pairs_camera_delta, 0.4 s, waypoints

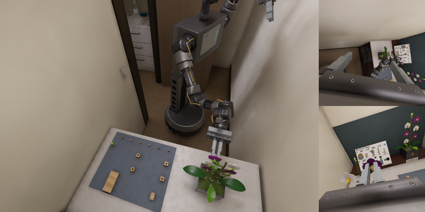R 251 218 671, -32 84 -43, -94 -22 28, 11. L 551 -439 746, 22 95 23, -61 32 -73, 110. Base. Camera 1096, -6 -60 -80

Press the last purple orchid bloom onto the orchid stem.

R: position x=+2 y=+1 z=-1 rotation rx=+0.3 ry=-0.3 rz=+0.2 grip=-11 | L: position x=+0 y=+0 z=+0 | base forward=+0 left=+0 turn_left=+0.0
